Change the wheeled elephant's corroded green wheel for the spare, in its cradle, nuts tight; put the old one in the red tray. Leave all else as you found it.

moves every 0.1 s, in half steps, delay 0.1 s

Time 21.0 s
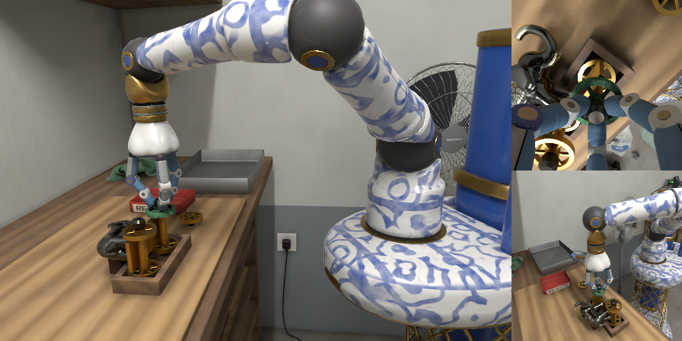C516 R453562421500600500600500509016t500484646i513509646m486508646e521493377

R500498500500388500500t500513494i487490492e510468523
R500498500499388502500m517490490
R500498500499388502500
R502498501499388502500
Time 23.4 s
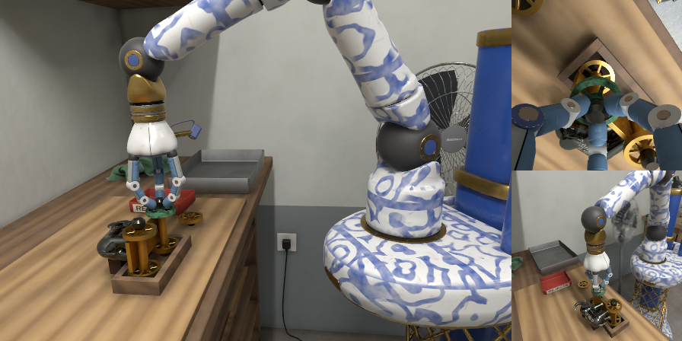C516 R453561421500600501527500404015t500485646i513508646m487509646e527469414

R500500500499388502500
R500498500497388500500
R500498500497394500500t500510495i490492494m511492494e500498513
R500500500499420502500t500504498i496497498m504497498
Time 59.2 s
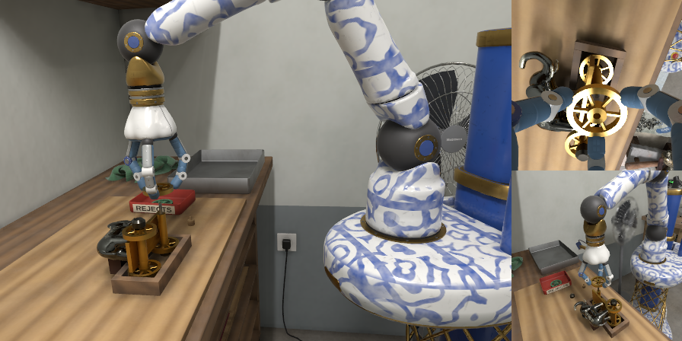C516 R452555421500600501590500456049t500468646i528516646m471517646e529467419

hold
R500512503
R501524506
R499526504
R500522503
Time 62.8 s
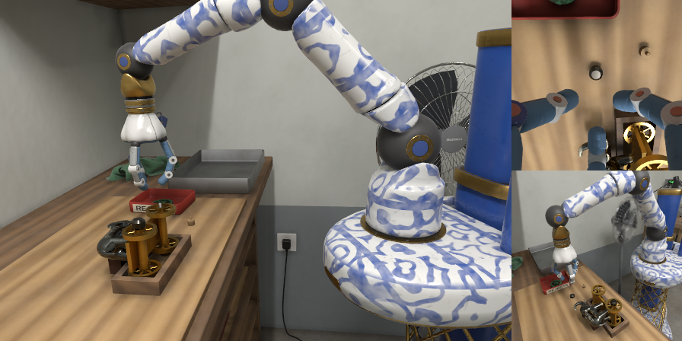C516 R440564453501600500574500432037t500473646i522513646m477513646e513478429

R501548498t500499501m498501501
R501524498
R500508500
hold
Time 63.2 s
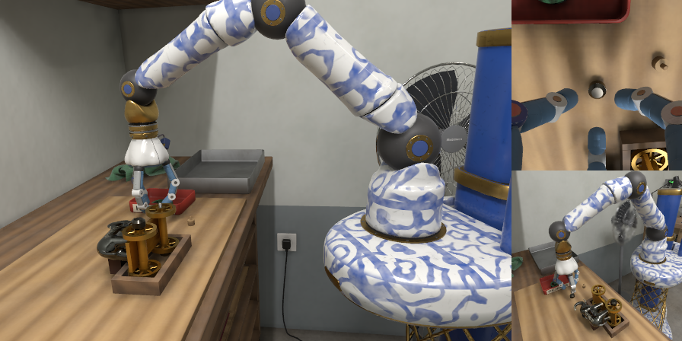C516 R440575453500600500574500432039t500472647i524514647m476514647e510481430

hold
R501514498t500501500i499499500m501500500
R501530498t500504499i494497498m505497498
R501540498500502500500t500502500i498499500m502499500e486514495
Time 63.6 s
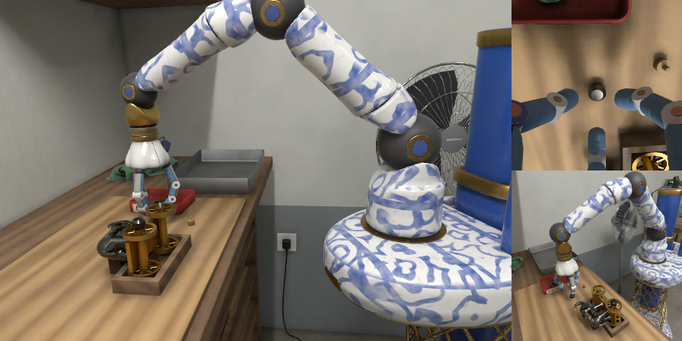C516 R440577453500600501574500433039t500473647i523513647m476514646e510481430

R501544498t500505500i496498500m504498500e485516493
R501538498i497498501
R502528501t500505500m503498500
R502514501t500501500i499499500m501499500
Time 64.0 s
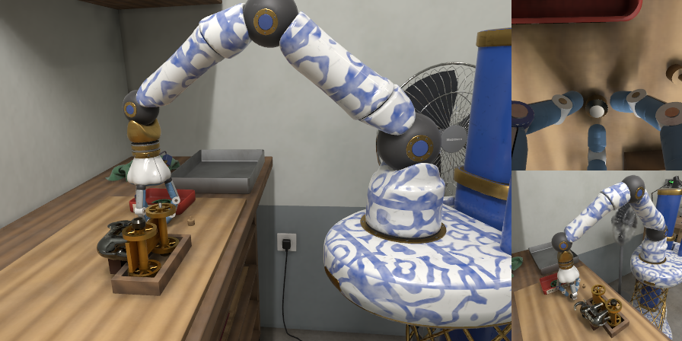C516 R440585453500600500573500432029t500478646i519511647m480512646e507484429

Rt500505498i493496497m507496498
Rt500510496i487493494m512493495
Rt500509496i489493494
Rt500509496i489493494m511493494
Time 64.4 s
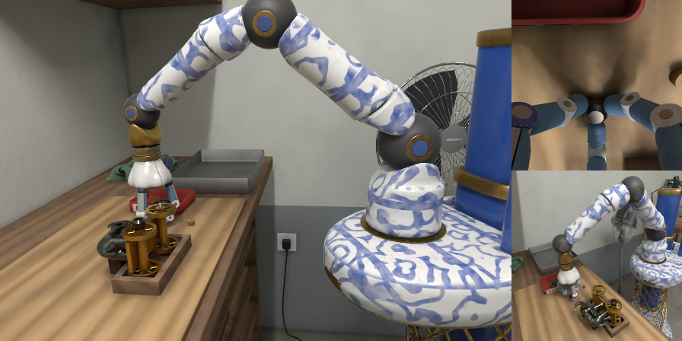C516 R440587453500600500573500432017t500483645i513508645m485509645e506485429

hold
Ri490495495
hold
R500500500
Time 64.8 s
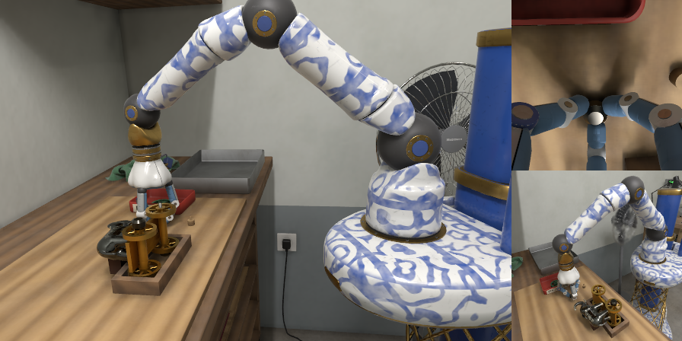C516 R440587453500600500573500432016t500483645i513507644m485508645e506485429

hold
R500492500
R500480500
R500458500
R500436500
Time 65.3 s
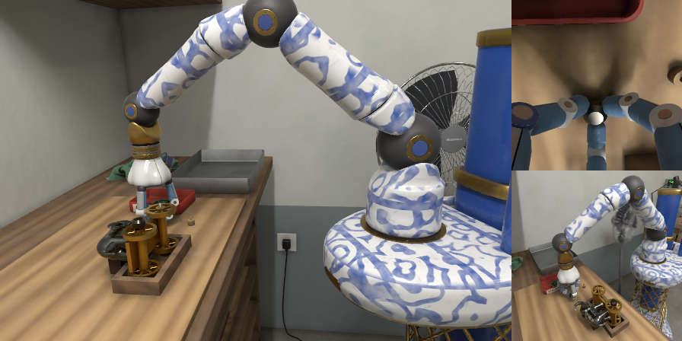C516 R440585453500600500573501432016t500483645i513507644m485508645e507484429

R500418500
R500406500
R501400496498496499500
R503400490498492499500
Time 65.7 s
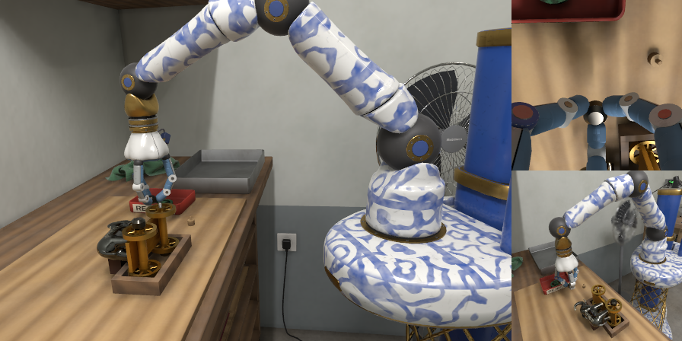C516 R440569453500600501573501432016t500483645i513507644m485508645e512479429

R511416473500486500500e527476485
R518446451500476500500
R525472434500468500500
R528490431501464498500
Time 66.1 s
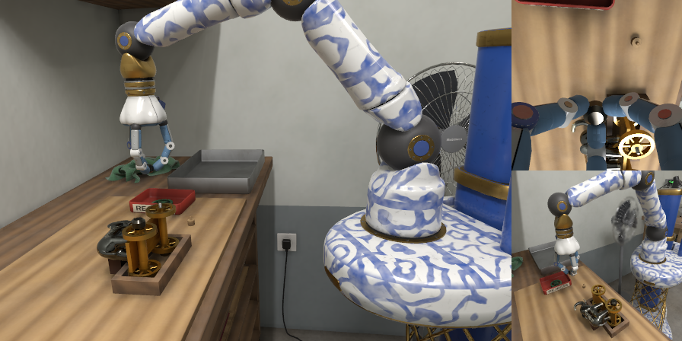C516 R442552447499600500580501440016t500483645i513507644m485508645e519473427

R528498431501464498500
R526500429498464499500
R527498432498466499500i490495495m511495495
R527500435498468499500
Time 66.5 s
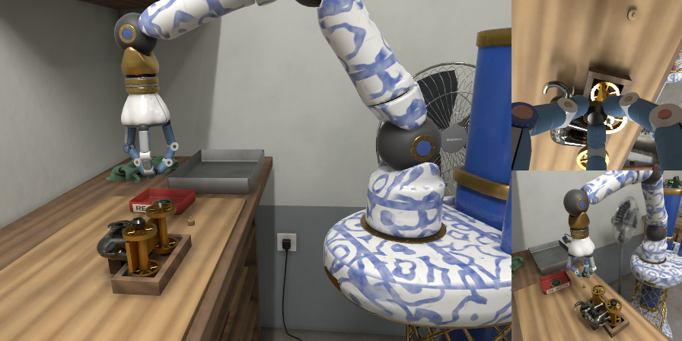C516 R448550432500600501593501463016t500483645i513507644m485508645e526468423

R522506449500474500500
R513516470500484500500
R505518486498492499500
R501510496
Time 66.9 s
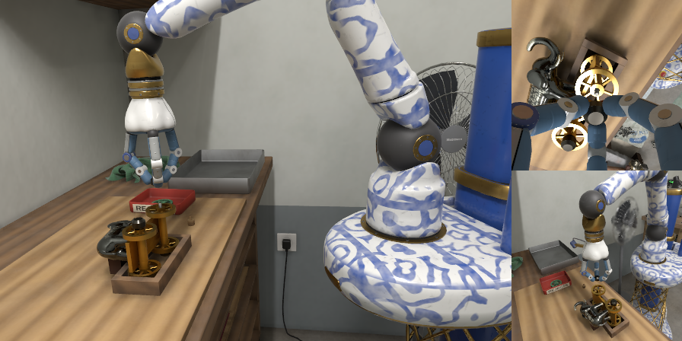C516 R452552422500600501598500481016t500484645i513507645m486509645e530466421

hold
hold
hold
R500514500
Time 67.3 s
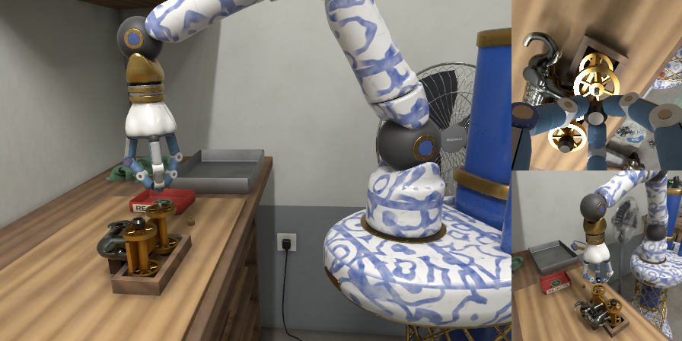C516 R453553421500600500598500482016t500484645i513507645m486509645e529467421

R502526501
R502530501
R502524501
R500518500
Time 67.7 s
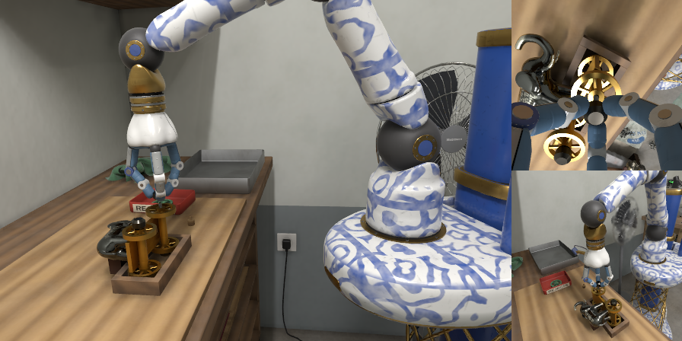C516 R453558421500600500598500482016t500484645i513507645m486509645e528467421

R500514500
R500514500
R500514500
Rt500504499i493498497m506496497
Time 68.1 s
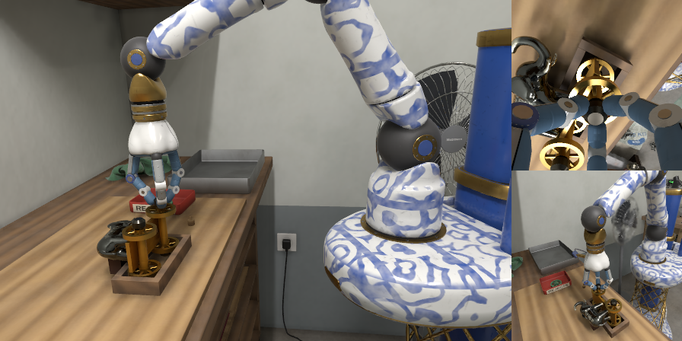C516 R453561421500600500598500482016t500484644i513507644m486509645e527468421

Rt500504499i492498497m507495496
Rt500506498i490497496m509494495
Rt500508497i489496495m511494495
R501504498500508500500t500508496m511494494
R501504498500546500500t500508496i488496494m511493494
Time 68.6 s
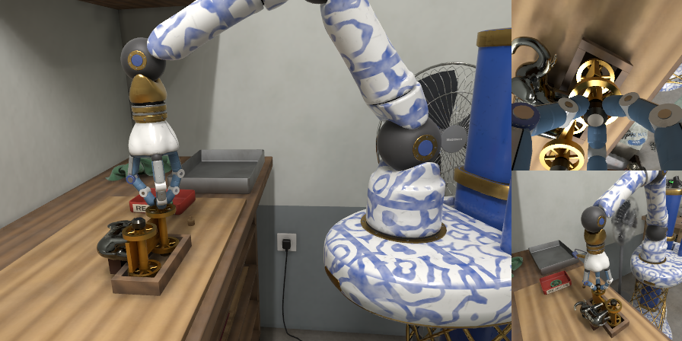C516 R453562422500600500598500482015t500484645i513507644m486509644e527468421

R501504498501586498500
R500504500501608498500e498504473
R498504499501612498500
R498504499501612498500
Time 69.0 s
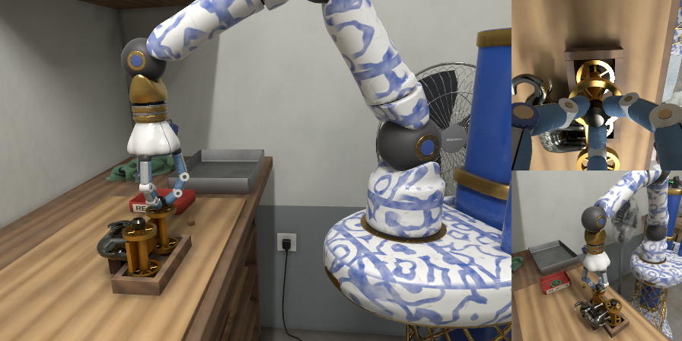C516 R453562421500600500570500429015t500484644i513507644m486509644e527468418

R498504499501614498500
R498504499501614498500
R499504502501612498500
R499502502501612498500
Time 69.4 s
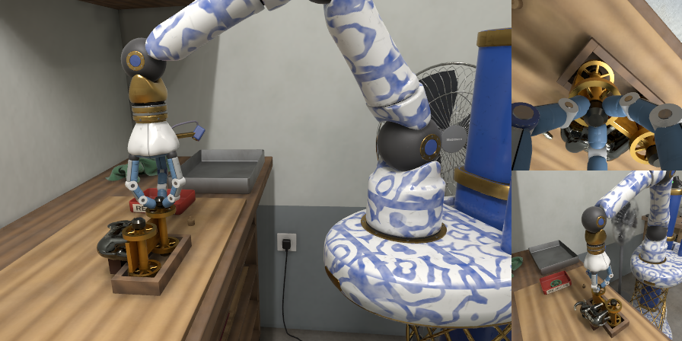C516 R453562421500600500496500400015t500484644i513507644m486509644e527469413

R499502502501612498500e497508470
R499502502501614498500
R499502502501612498500
R500502503501612498500
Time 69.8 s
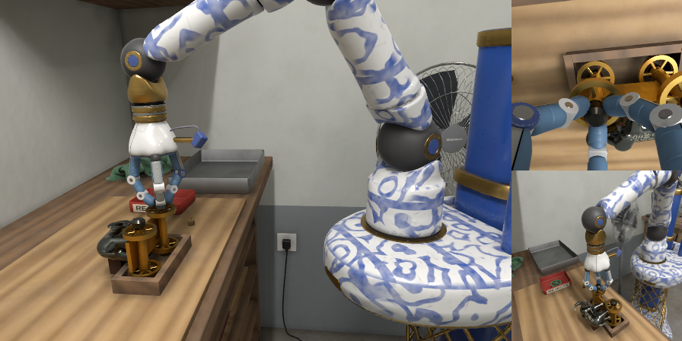C516 R453562421500600500425500434015t500484644i513507644m486509644e527470408

R500502503501614498500
R500502503501614498500e497514468
R500502503501614498500
R500502503501612498500i486496494m510491494
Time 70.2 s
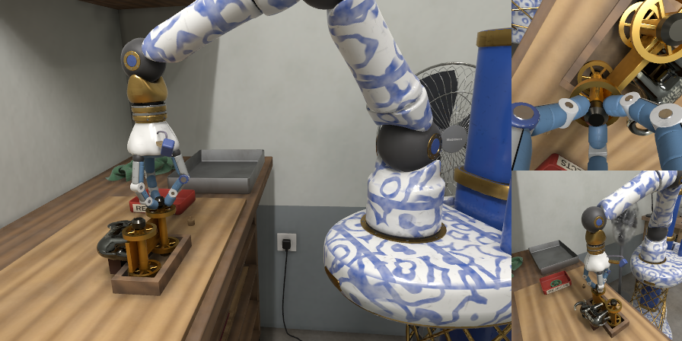C516 R453562421500600499401500510015t500484644i513508644m486509644e527472403

R502502504501612498500
R502502504501612498500e497518465
R502500504501612498500
R503500502500614500500
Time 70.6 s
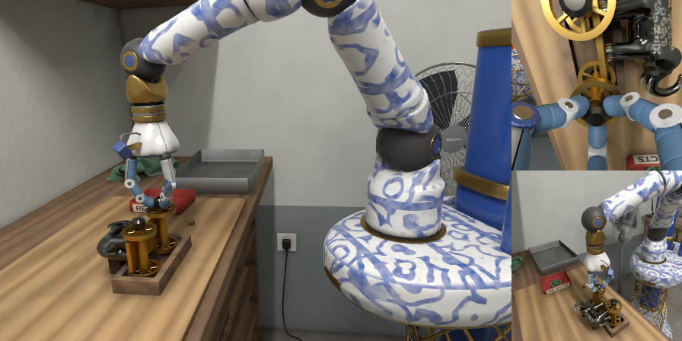C516 R453562421500600500438500579015t500484645i513508644m486509644e526475396

R503502502500614500500e495524464
R503500502501614498500
R502500501501612498500
R502500501500612500500
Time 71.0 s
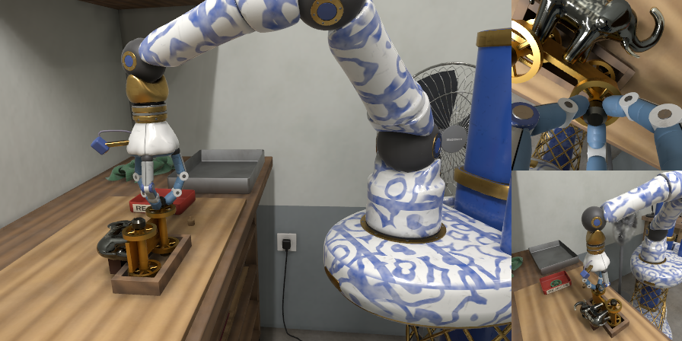C516 R453562421500600500515500599015t500483645i513507644m486508644e525480389

R503500500500614500500e491534463
R503500500500612497500t500509496i488497494m512493494
R500500500500610497500
R500500500500610500500
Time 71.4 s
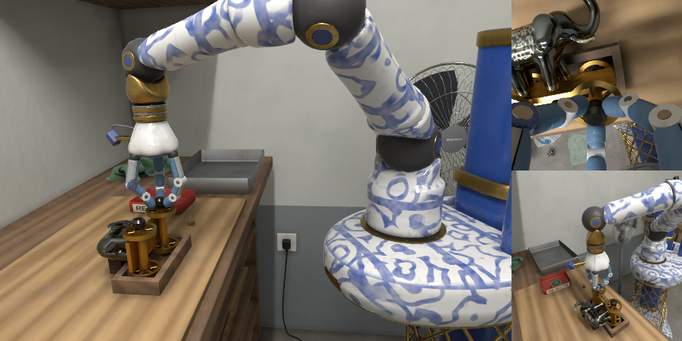C516 R453562422500600500583500556015t500484645i512507644m485508645e523487382

R500500500500610500500e490538470
R500500500500612500500
R500500500501606498500t500506497i491497496m509494495
R500500500500578500500t500502499i497499498m503498498
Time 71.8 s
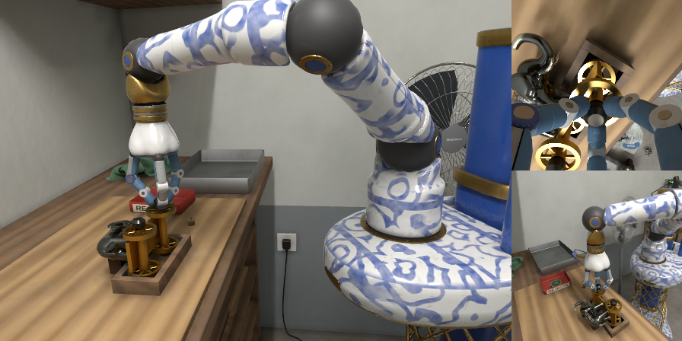C516 R453562421500600500598500478015t500484645i512508644m485509645e521494377

R498500499500548500500t500499500i501500500m499500500
R500500500500522500500t500498500i501500500m499500500
R500500500500508500500t500498500i501501500m498500500
Rt500497500i501501500m498500500
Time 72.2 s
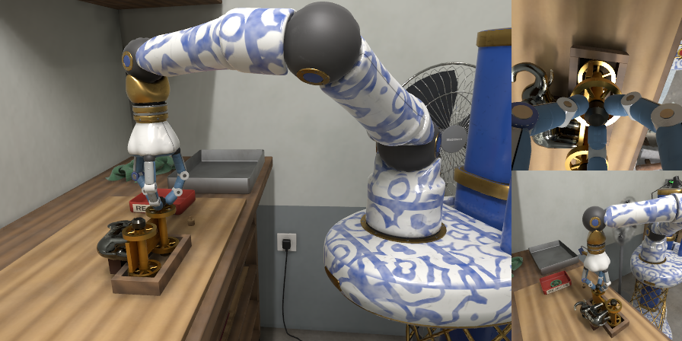C516 R453562421500600500586501449019t500483645i515508645m484510645e520497375

R500500500500492500500i501502500m498501500
R500500500500452500500e501492506
R500500500500412500500i501501500m499500500
R499500502500390500500t500498501i503501501m499501501
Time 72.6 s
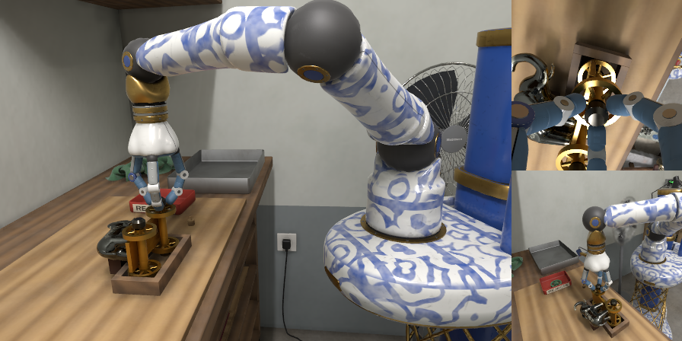C516 R453562421500600500595500469023t500480645i515510645m482510645e520496375

R499498502500386500500t500497501i504501501m498501501
R500498500500386500500t500497501i504502501
R501498498499386502500t500497501i503501501m498501501e512468524
R500498500499386502500i502501501
